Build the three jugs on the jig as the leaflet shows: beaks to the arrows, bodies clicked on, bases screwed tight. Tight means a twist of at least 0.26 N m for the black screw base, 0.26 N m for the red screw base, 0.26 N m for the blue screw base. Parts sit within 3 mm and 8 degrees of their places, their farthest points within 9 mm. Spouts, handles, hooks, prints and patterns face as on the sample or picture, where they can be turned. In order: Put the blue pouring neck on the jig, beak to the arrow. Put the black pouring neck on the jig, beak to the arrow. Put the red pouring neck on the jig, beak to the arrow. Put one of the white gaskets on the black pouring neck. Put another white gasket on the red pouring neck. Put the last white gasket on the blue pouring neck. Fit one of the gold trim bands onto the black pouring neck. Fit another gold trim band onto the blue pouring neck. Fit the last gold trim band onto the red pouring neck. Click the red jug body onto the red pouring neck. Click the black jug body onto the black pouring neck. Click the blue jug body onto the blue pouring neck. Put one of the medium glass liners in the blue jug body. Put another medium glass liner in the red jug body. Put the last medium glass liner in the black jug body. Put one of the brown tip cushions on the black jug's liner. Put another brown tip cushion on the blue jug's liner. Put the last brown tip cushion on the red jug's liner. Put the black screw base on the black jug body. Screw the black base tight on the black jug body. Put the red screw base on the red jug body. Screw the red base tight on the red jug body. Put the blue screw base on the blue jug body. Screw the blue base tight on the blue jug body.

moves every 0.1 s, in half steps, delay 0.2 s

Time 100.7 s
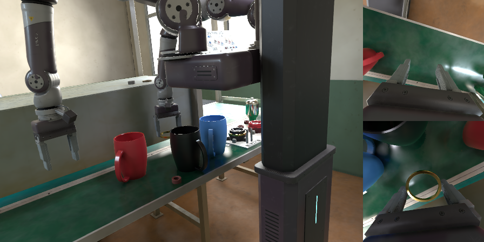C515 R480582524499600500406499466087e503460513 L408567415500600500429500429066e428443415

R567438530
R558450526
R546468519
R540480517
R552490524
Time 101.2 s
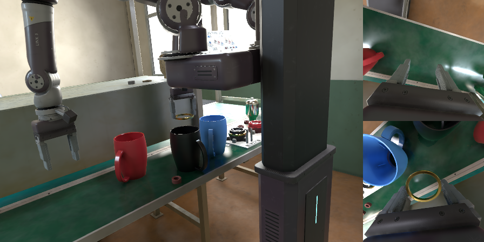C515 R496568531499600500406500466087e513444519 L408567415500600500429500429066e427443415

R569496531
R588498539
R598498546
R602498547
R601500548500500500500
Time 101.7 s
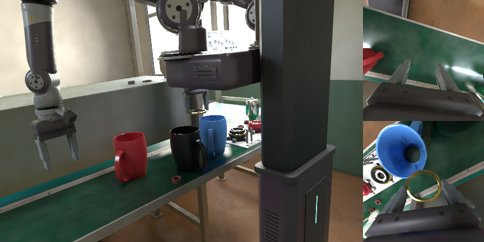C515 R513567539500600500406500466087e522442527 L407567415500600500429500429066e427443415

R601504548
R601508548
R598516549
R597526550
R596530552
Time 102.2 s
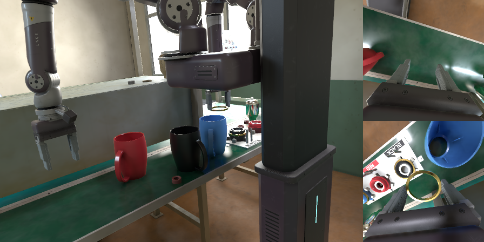C515 R540568551500600500406500465087e542442541 L408567415500600500429500429066e427443415

R596532552
R593532552
R593534552
R596534552
R593534549
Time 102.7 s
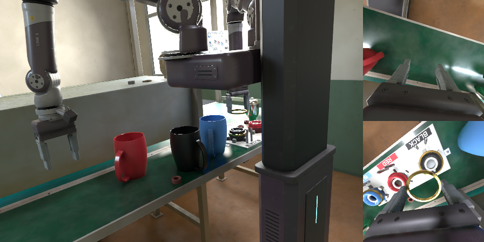C515 R568579564500600500406500465087e569453553 L408567415500600500429500429066e427443415

R583536542
R566538532
R541536518
R520532510
R508518503
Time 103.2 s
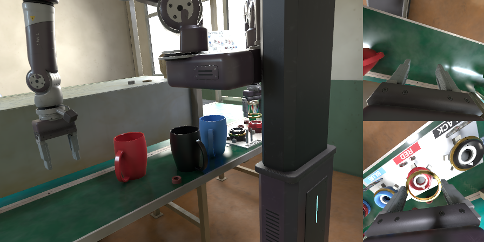C515 R586588574500600500406500466087e583462555 L408567415500600500429500429066e427443415

R503504500500500500500
hold
hold
hold
hold
hold
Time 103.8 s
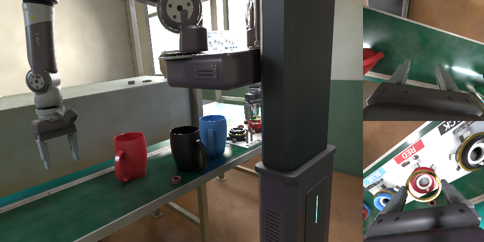C515 R588591575500600500406500466087e585467556 L408567415500600500429500429066e427443415

hold
hold
hold
R500500497
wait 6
R502516501
R502532501
R503534500
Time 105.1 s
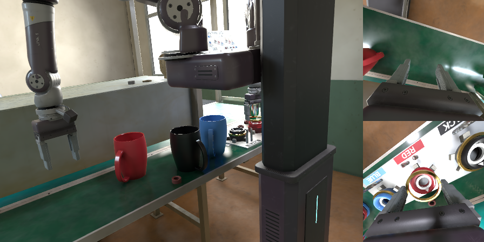C515 R588592575500600500406500466087e585467556 L408567415500600500429500429066e427443415

R501526498
R501520498
R501516498
R501510498
hold
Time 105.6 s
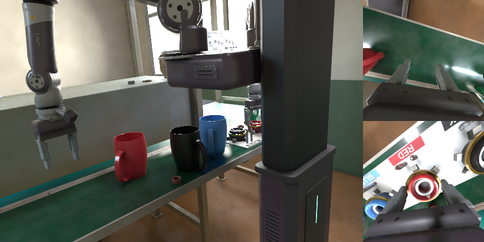C515 R588600575500600500406500465087e585475556 L408567415500600500429500429066e427443415

hold
hold
hold
hold
hold
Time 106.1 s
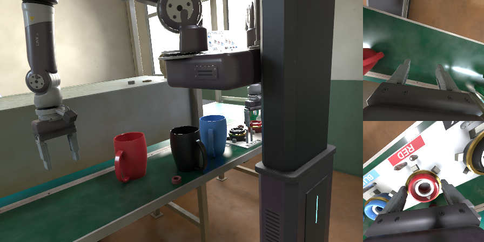C515 R588600575501600500406501466087e585476556 L408567415500600500429500429066e427443415

hold
hold
hold
hold
hold
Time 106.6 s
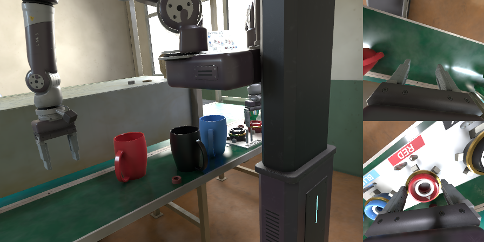C515 R588600575501600500406501466087e585476556 L408567415500600500429500429066e427443415

hold
hold
hold
hold
hold
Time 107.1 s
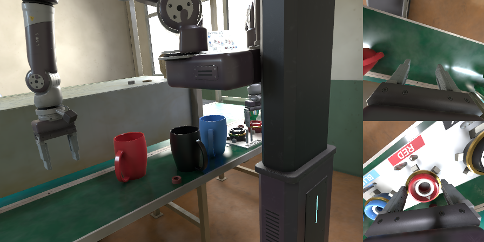C515 R588600575501600500406501466087e585476556 L408567415500600500429500429066e427443415

hold
hold
hold
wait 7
R500502497499500502510
hold
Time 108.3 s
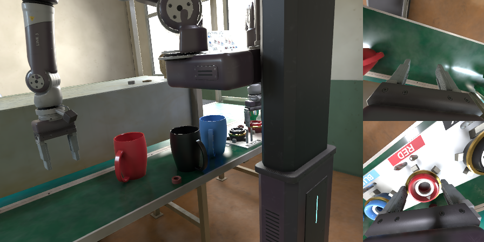C515 R588600575501600500406501466087e585476556 L408567415500600500429500429066e427443415

hold
hold
R503490500
R501472498
R501462498502500501491
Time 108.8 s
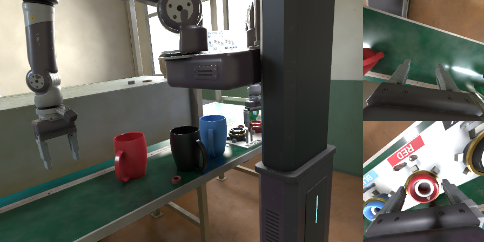C515 R588600575500600500406500466094e585476556 L408567415500600500429500429066e427443415

R501470498
R501480498500500500473
R498484499
R498486499499500502471
R498488499
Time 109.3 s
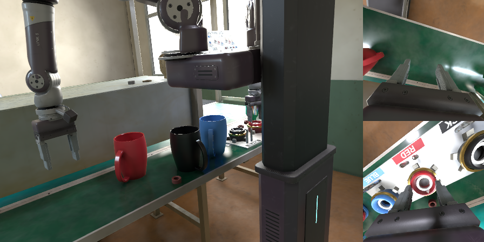C515 R588593575500600501406500466059e585470556 L408567415500600500429500429066e427443415

R500488497500500500479
R500490497
R500492500500500500491
R500494500
R501494498
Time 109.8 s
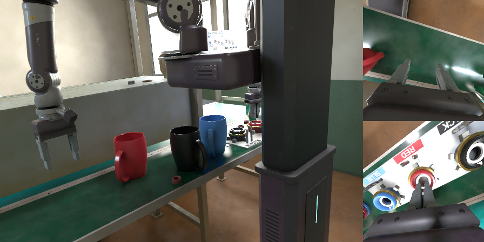C515 R587591575500600500406500466000e585467555 L408567415500600500429500429066e427443415

hold
hold
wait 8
R500518497
R500538497
R500538497
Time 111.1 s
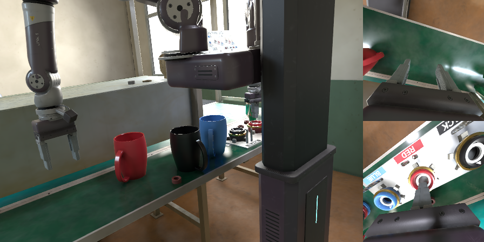C515 R587590575500600500406500466000e585466555 L408567415500600500429500429066e427443415

R501530498
R501524498
R501518498
hold
hold
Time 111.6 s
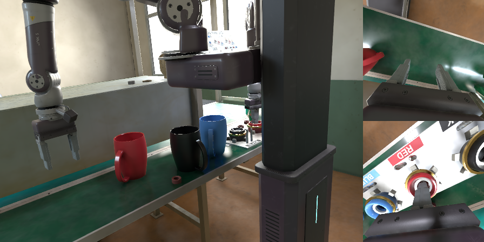C515 R587599574500600500406500466000e585475556 L408567415500600500429500429066e427443415

hold
R501500498
hold
R501498498500500500510
R501498498500500500507
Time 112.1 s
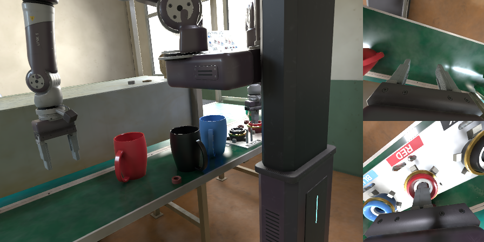C515 R587600574500600500406500466000e585476556 L408567415500600500429500429066e427443415

hold
hold
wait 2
R504498498
R506498499
hold
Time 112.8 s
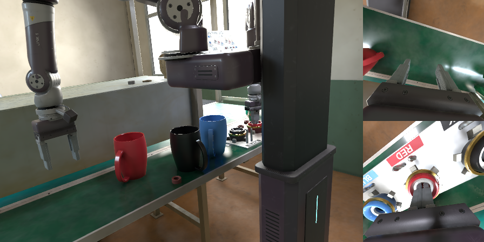C515 R587600574500600500406500466004e585476556 L408567415500600500429500429066e427443415

hold
hold
R500498497
R499498494
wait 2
R501500498500500500495
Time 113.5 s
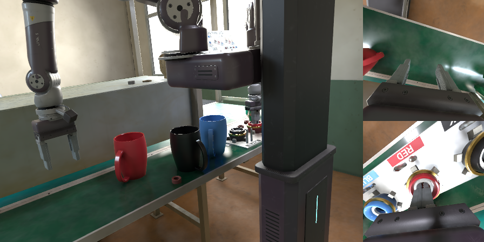C515 R587600574500600500406500466004e585476556 L408567415500600500429500429066e427443415

hold
R500498500
hold
hold
hold
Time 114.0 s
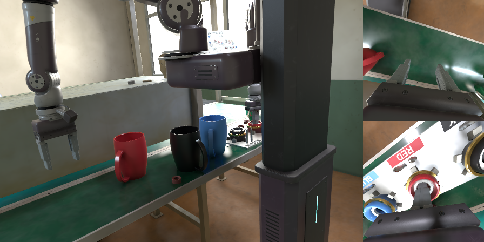C515 R587600574500600500406500466000e585476556 L408567415500600500429500429066e427443415

R501498498
R501492498
R501484498
R501476498
R501472498
R501472498
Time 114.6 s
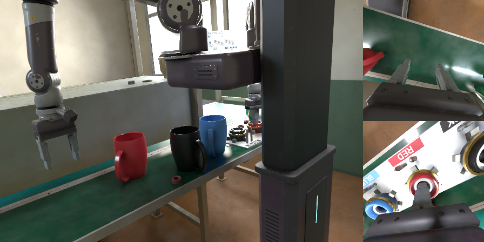C515 R587597574500600500406500466000e585473556 L408567415500600500429500429066e427443415

R501474498
R501484498
hold
hold
R489488492
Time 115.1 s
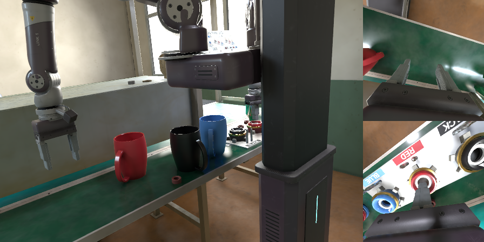C515 R587592574500600500406500466000e585468555 L408567415500600500429500429066e427443415

R472476481500502500500
R448464466500504500500
R430458453500504500500
R422454447500504500500
R421452446498506499517e428452476 Le498500499
